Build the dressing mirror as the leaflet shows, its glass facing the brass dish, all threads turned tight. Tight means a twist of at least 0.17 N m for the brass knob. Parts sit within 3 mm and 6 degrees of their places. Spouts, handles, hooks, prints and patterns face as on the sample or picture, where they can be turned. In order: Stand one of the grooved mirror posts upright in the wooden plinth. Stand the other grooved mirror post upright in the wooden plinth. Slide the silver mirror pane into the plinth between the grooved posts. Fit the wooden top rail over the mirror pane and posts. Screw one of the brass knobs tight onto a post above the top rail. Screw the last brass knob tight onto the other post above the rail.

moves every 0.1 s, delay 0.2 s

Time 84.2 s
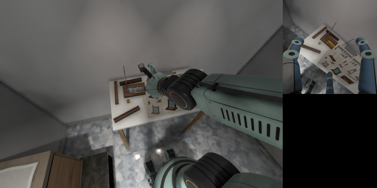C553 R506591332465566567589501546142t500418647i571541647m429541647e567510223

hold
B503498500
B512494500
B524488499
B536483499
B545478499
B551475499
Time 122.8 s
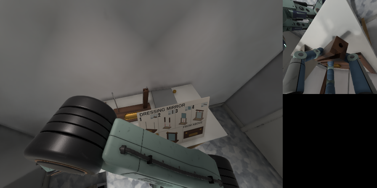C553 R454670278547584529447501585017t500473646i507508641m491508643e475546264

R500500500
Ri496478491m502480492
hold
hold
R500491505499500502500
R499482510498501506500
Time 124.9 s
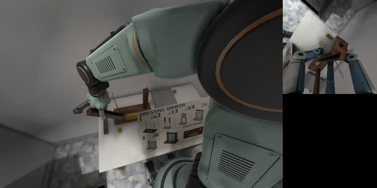C553 R451612314473596494462495592017t500473646i506508642m491507643e532511272

R502464531493503516500t500532482i498479492m502480493
R502464533493503517500
R502465536493503517500
R503470537493502515500
R503476535494502514500
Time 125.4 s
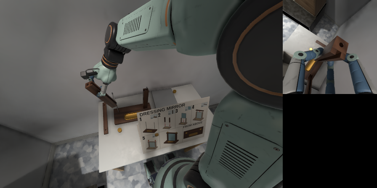C553 R451591331443581484469497595017t500473646i506508642m491508643e536512276

R503483530495502511500
R503491522497502508500
R501497511
hold
R500500500500500500500
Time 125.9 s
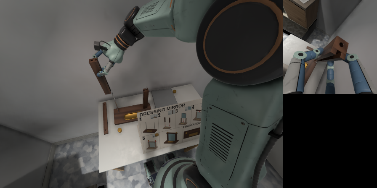C553 R452581346427566480472499596017t500473646i506508642m491508643e535515284

hold
hold
hold
hold
R502501500
R505502501500500501500
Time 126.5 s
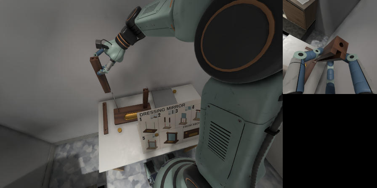C553 R452581347427566480472499596017t500473646i506508642m491508643e535515285

R509503502
R512504503500501501500
R512505503
R510506502
R506505501501500500500
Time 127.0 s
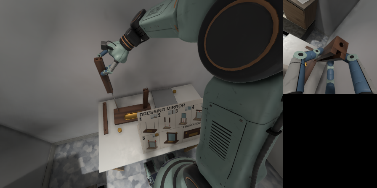C553 R457583348426564480473498596017t500473646i506508642m491508643e536515284

R502504500
R500502500500500500500
hold
hold
hold
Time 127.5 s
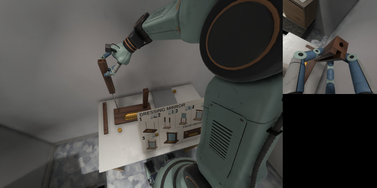C553 R458585348426564481473498596017t500473646i506508642m491508643e536515285

hold
R500502499
R500504499
R500506500
R500506500
R500505500
R500503500
